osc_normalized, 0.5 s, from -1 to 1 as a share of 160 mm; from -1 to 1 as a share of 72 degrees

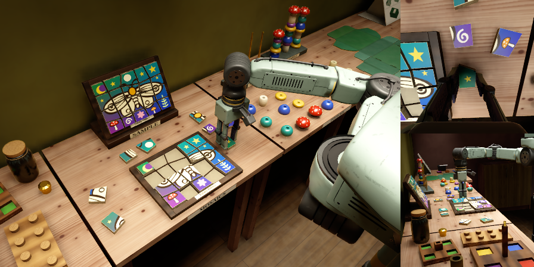R 610 -140 712, 1 0 -100, -11 -99 0, 35. Base. Camera 151 433 1418, 52 -51 -69, -68 -73 3

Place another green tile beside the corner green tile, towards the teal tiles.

[0.000, 0.000, 0.000, 0.000, 0.000, 0.000, 0.54, 0.000, 0.000, 0.000]
